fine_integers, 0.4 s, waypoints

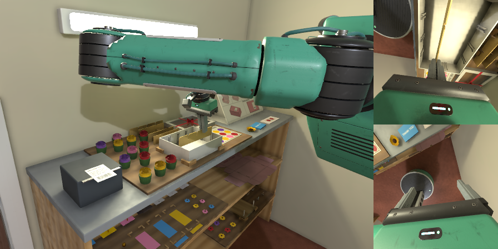R 412 -406 1074, 0 0 -100, 0 -100 0, 110. L 525 124 891, 4 -22 -97, 97 23 -1, 1. Base. Camera -106 654 1195, 77 -55 -33, -57 -82 4
41215,-40623,107380,-31401,1,36,11000,52473,12427,89058,18303,23267,-2201,130,0,0,0

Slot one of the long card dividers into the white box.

41219,-40628,107369,-31393,1,39,11000,52509,12381,87554,18303,23268,-2201,0,1,0,2
